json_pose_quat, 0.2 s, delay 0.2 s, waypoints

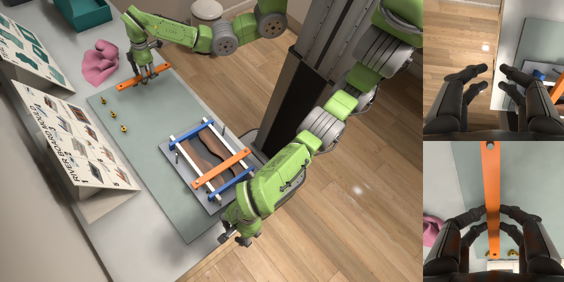R 435 -424 896, 1 0 -100, 2 100 0, 18, tips 19 -17 146, 18 16 146, -18 17 146, -18 -17 146. L 549 268 947, 0 0 -100, 8 -100 0, 20, tips 19 18 147, 18 -18 147, -18 -18 146, -18 17 146. Base. Camera 794 357 1789, -37 -37 -85, -78 62 7
{"right": {"position": [0.435, -0.424, 0.896], "rotation": [0.005, 0.010, 1.000, -0.001], "gripper": 0.018, "thumb": [0.019, -0.017, 0.146], "index": [0.018, 0.016, 0.146], "middle": [-0.018, 0.017, 0.146], "ring": [-0.018, -0.017, 0.146]}, "left": {"position": [0.549, 0.268, 0.947], "rotation": [0.002, -0.999, -0.042, 0.000], "gripper": 0.020, "thumb": [0.019, 0.018, 0.147], "index": [0.018, -0.018, 0.147], "middle": [-0.018, -0.018, 0.146], "ring": [-0.018, 0.017, 0.146]}, "base": [0.000, 0.000, 0.000]}

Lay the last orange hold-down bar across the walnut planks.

{"right": {"position": [0.437, -0.302, 0.910], "rotation": [-0.002, 0.005, 1.000, 0.001], "gripper": 0.003, "thumb": [0.019, 0.003, 0.136], "index": [0.018, -0.015, 0.130], "middle": [-0.018, -0.013, 0.130], "ring": [-0.018, 0.015, 0.130]}, "left": {"position": [0.550, 0.269, 0.947], "rotation": [0.000, -0.999, -0.042, 0.000], "thumb": [0.019, 0.018, 0.146], "ring": [-0.018, 0.018, 0.146]}}
